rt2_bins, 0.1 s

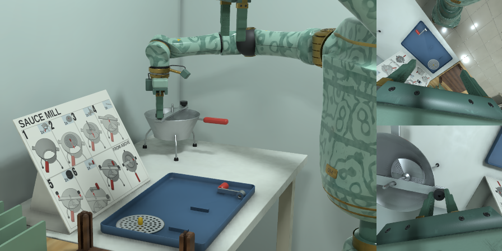R 482 -559 160, 0 0 -100, 15 99 0, 25. L 411 -35 472, 0 0 -100, 0 100 0, 110. Base. Camera 841 1307 612, -23 -94 -25, -97 23 1

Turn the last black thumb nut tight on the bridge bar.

0 128 128 128 128 128 170 166 128 128 128 128 128 128 0 128 128 128
